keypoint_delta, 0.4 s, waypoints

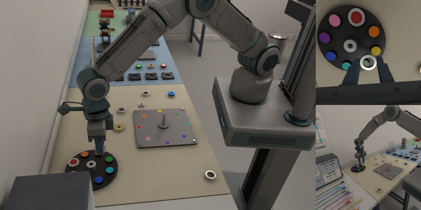R -148 579 578, 1 100 0, -14 0 99, 32. Base. Camera 1490, 3 58 81, 100 -5 0

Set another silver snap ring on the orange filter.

R449512509494501530504501467 B500500500
